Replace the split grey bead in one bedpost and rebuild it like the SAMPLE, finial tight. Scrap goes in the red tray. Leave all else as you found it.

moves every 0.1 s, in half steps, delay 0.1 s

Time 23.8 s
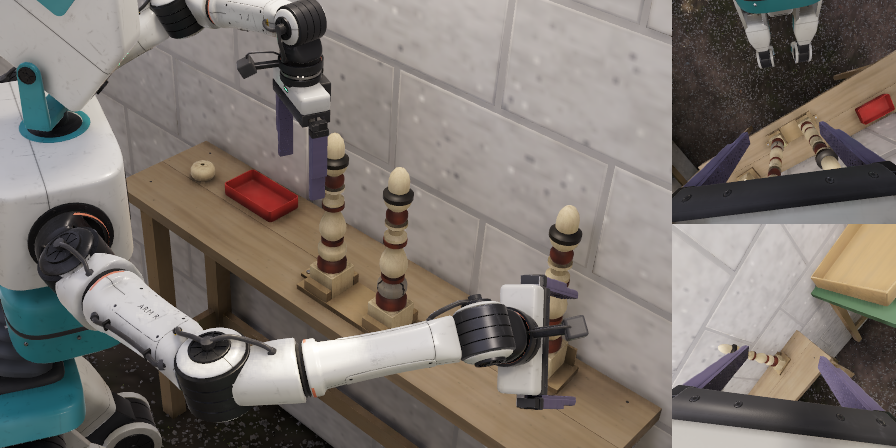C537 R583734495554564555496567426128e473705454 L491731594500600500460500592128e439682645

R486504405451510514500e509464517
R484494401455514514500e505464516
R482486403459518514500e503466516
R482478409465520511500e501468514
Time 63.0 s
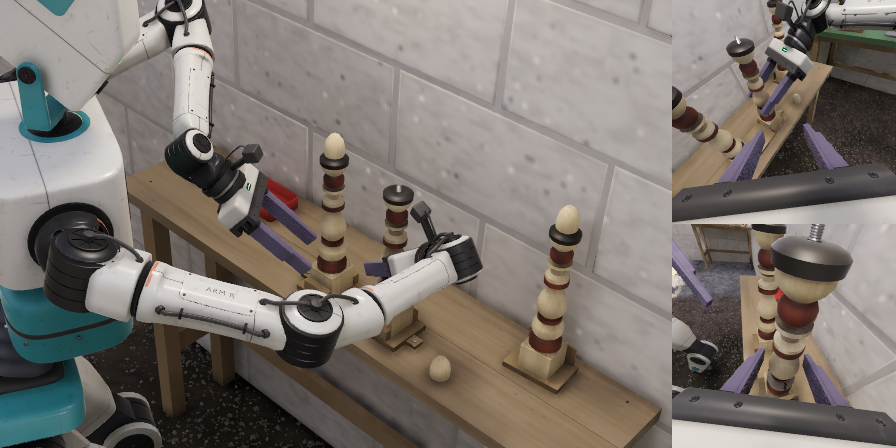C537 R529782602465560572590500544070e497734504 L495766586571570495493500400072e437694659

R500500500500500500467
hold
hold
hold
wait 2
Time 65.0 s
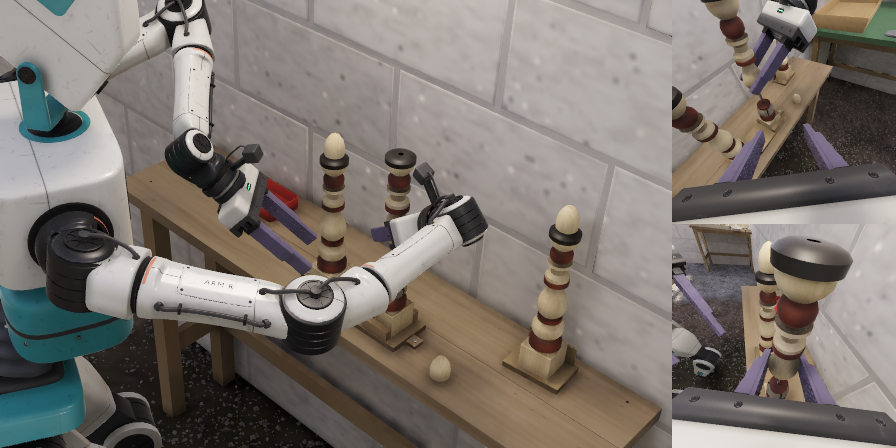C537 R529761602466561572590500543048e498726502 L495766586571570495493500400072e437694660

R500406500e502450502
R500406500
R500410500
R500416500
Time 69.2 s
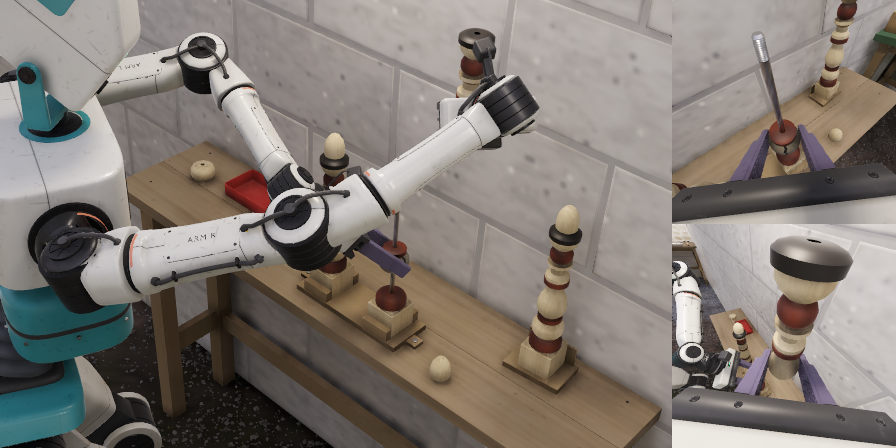C537 R553700582492560580599500510048e495692504 L534775599570569520528500404052e447705644

L500386500
L500386500
L500388500
L500394500e483448493
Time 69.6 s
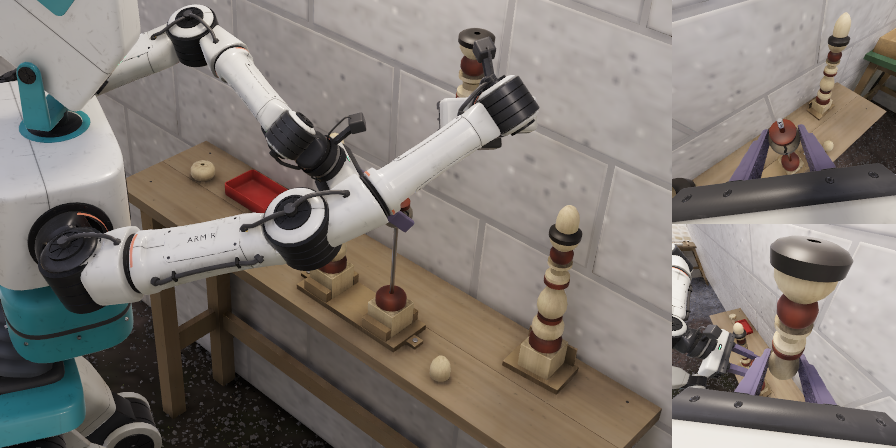C537 R553700582492560580599500510048e495692504 L534750599569569520528500404052e443694645

L500406502e483454491
L499428508
L496452520
L490474545
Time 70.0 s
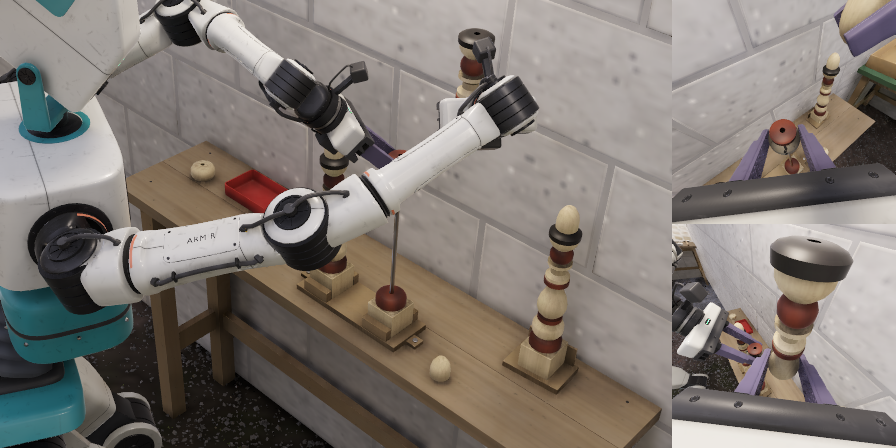C537 R553700582492560580599500510048e495692504 L534730599569569520528500404052e440684644

L484490570
L478504592
L473514605500496500500
L469522609
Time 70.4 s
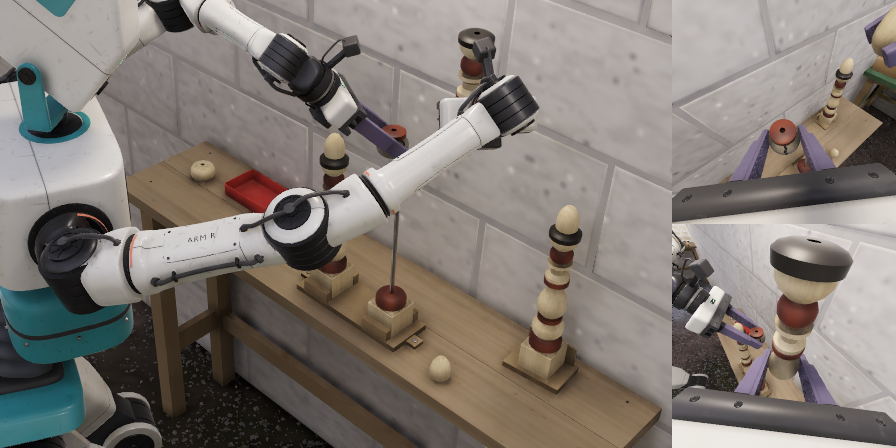C537 R553700582492560580599500510048e495692504 L530727613570569520528500404052e434683656

L467528607500494502500e448514575
L465534603500490502500e447514565
L460542600500490500500e447520561
L456550596500488500500
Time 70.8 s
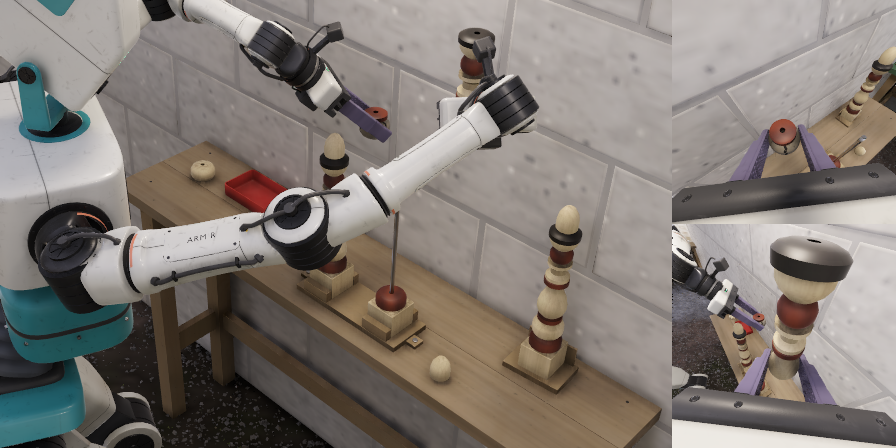C537 R553700582492560580599500510048e495692504 L523733637569569523532500405052e423687673

L452554592500484502500
L449558587500482502500
L445562581500480500500
L440566575500478500500e453528534
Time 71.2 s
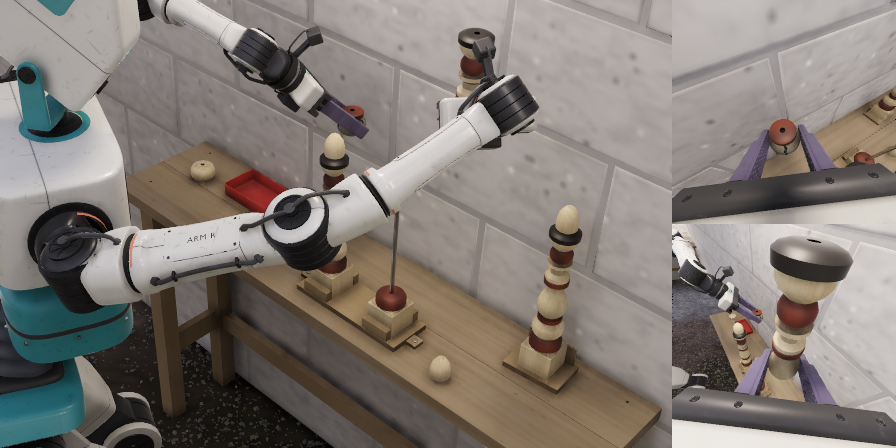C537 R553700582492560580599500510048e495692504 L514743655566569529541500409052e411694685

L436568572502476502500e458526528
L434570568502474502500e464530523
L431572564500474500500e460532523
L427570562500474500500
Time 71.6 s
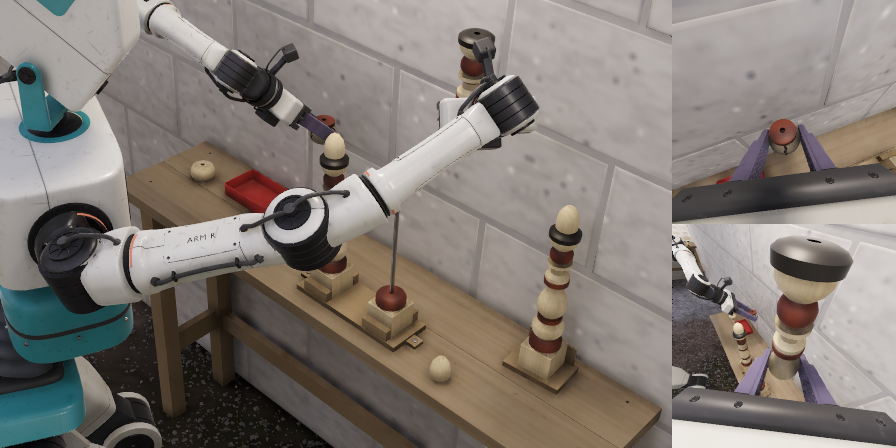C537 R553700582492560580599500510048e495692504 L499760673559569541557500418052e402700692

L427570560500474502500
L429572560500476502500
L429574558500476500500
L430576556500478500500e465532509
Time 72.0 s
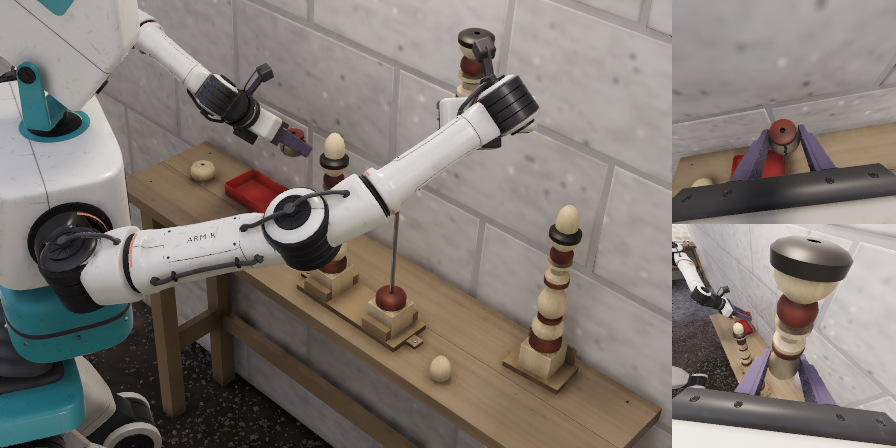C537 R553700582492560580599500510048e495692504 L486773685551569551570500429052e392708696

L436578552500480500500e470528507
L451576542500484500500e482530506
L465570531500490502500e492526501
L479556518500494502500e502518500
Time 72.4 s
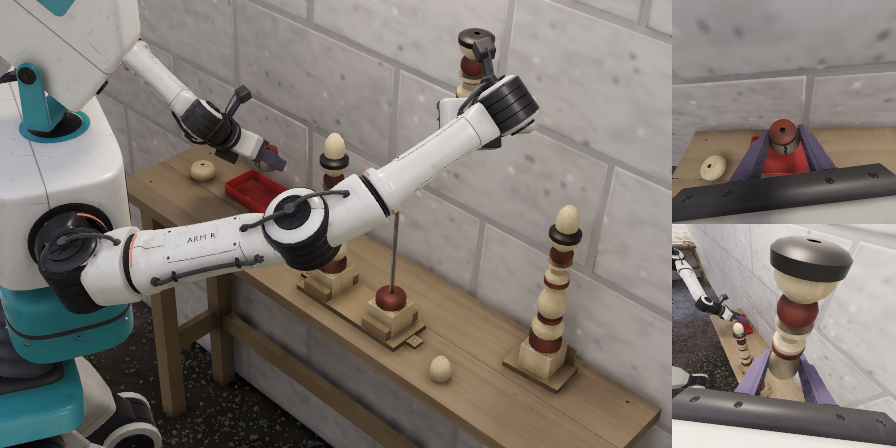C537 R553700582492560580599500510048e495692504 L470792698542569559581500442052e385715698

L491538507
L498518502
L500504500
hold
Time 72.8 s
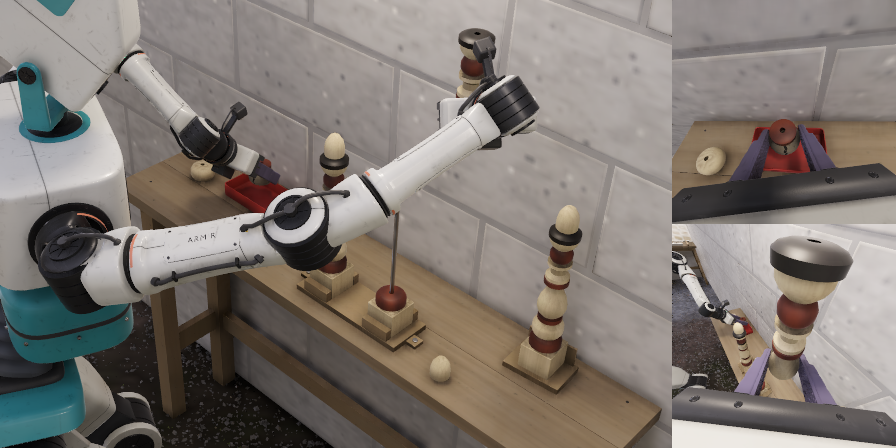C537 R553700582492560580599500510048e495692504 L467801700540569560583500444052e386719697

hold
L500516496
L497532494500500498500
L497538494
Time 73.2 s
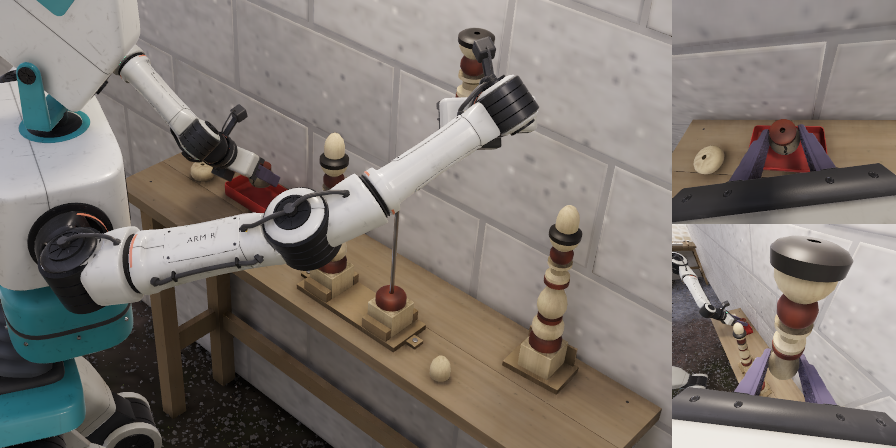C537 R553700582492560580599500510048e495692504 L467802700540569560583500444052e387719697

L500536496
L500532498
L500528500
L500516500
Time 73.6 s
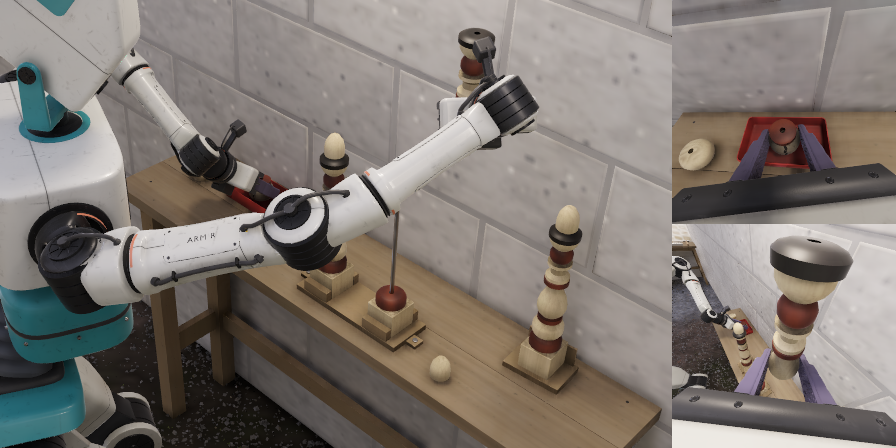C537 R553700582492560580599500510048e495692504 L467811699541569560583500444052e389723697

L498506500498500500511
hold
L500500500
hold
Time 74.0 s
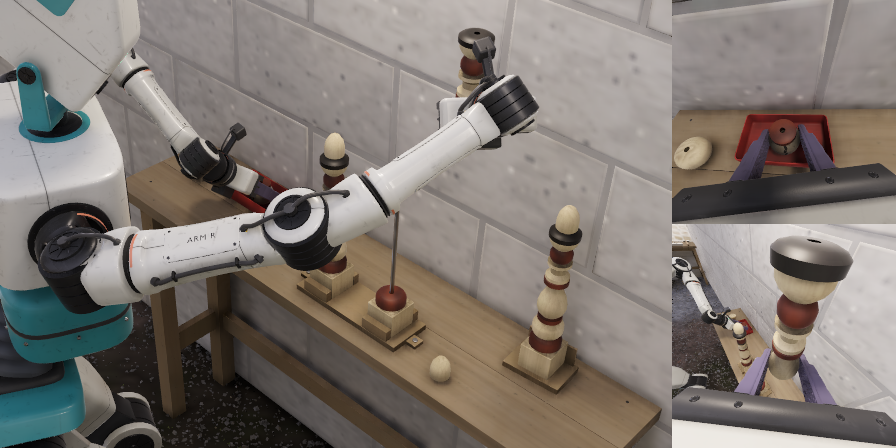C537 R553700582492560580599500510048e495692504 L467813699541569559583499444052e389724696

hold
hold
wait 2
L500484500
L500468500e496478502
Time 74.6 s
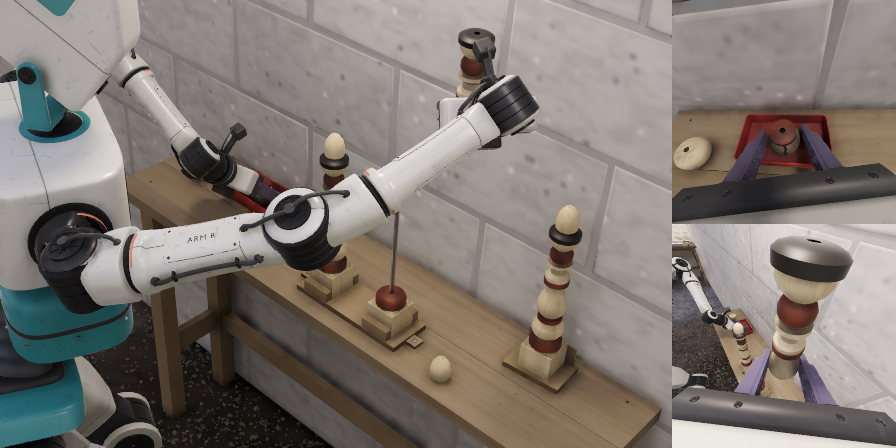C537 R553700582492560580599500510048e495692504 L467812699541570559583499444063e389724696

L500462502502498502500e498480502
L500466502e494486503
L500478502
L500490500
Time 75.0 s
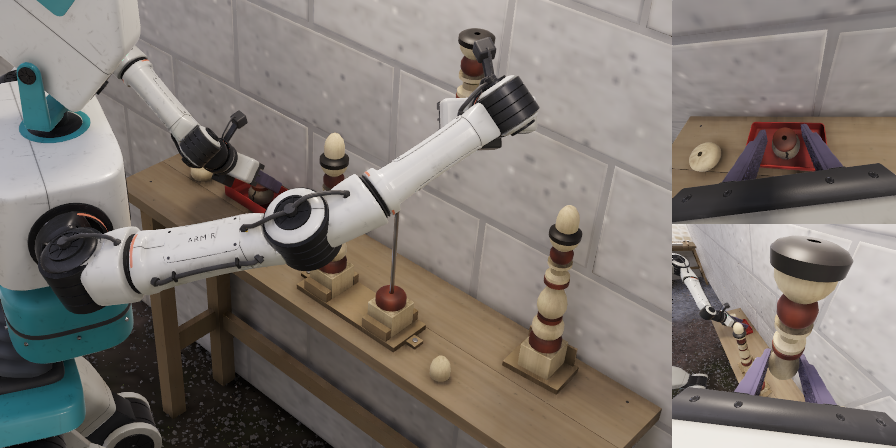C537 R553700582492560580599500510048e495692504 L467805699540569560583500445063e388721697

hold
hold
L500500500500500500466
hold
hold
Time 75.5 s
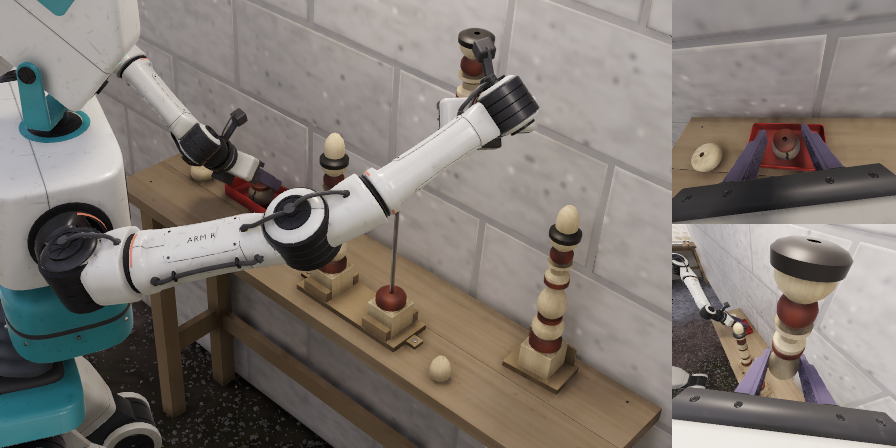C537 R553700582492560580599500510048e495692504 L467804699540569560583501445063e388720697

hold
hold
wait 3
L500486500
L498472502500498500500
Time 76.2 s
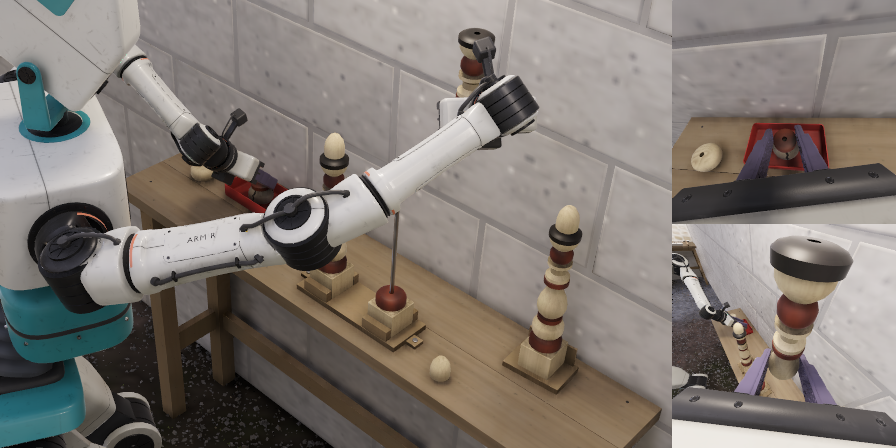C537 R553700582492560580599500510048e495692504 L467804699540569560583501445040e388720697

L487468507500482500500
L473474512500462500500
L459482518500438500500e549500490
L444490523500420500500e567502482
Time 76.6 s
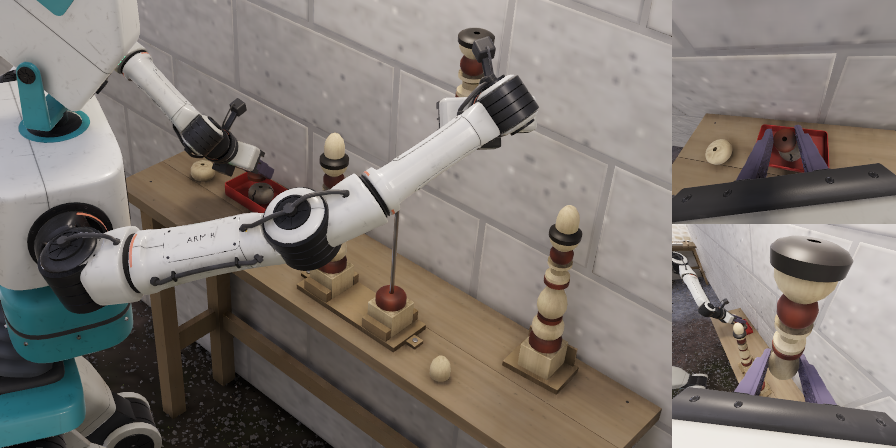C537 R553700582492560580599500510048e495692504 L464798701531569565590500457040e389719697

L435492520502408502500
L433490514502406502500
L436494505500414500500
L444498503500426500500
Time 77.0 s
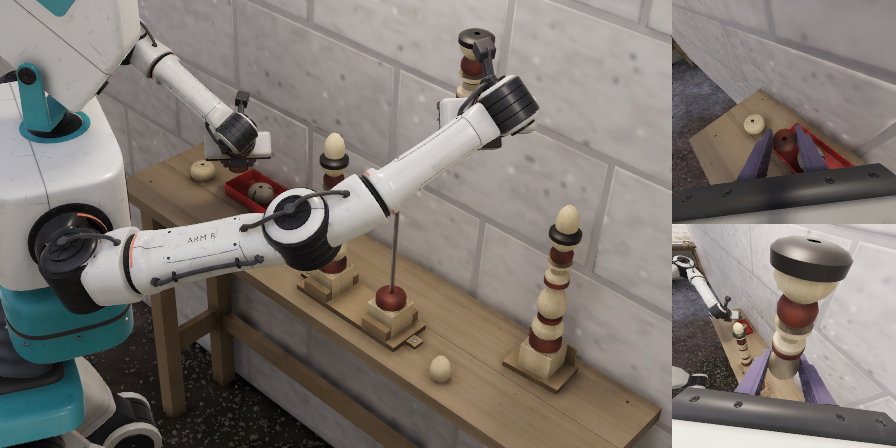C537 R553700582492560580599500510048e495692504 L451796705485569571598500520040e401721693

L455502508500448500500
L469506511500470500500
L483504508500486500500
hold
